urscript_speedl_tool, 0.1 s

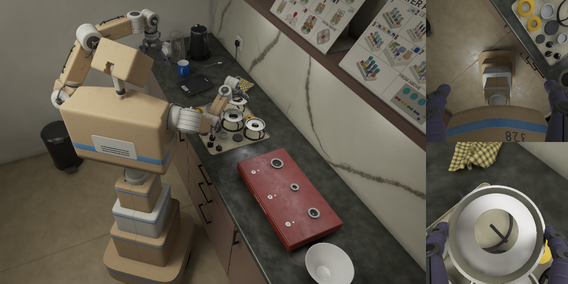R 184 1208 1553, 22 82 53, 92 0 -39, 126, tips 0 -74 146, 0 72 146. L -258 878 1370, 0 100 0, 97 0 -23, 126, tips 0 75 146, 0 -74 147. Base. Camera 1333, 2 72 70, 100 -3 0

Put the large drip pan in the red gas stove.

speedl(in_tool([-0.124, 0.163, -0.107, -0.19, -0.01, 0.23]), a=5) # right
rq_move(23) # right
set_thumb([0.000, 0.000, 0.000]) # right
set_index([0.000, 0.000, 0.000]) # right
speedl(in_tool([-0.003, 0.002, -0.001, 0.00, 0.00, 0.00]), a=5) # left
rq_move(0) # left
set_thumb([0.000, 0.000, 0.000]) # left
set_index([0.000, 0.000, 0.000]) # left
set_base([0.000, 0.000, 0.00])
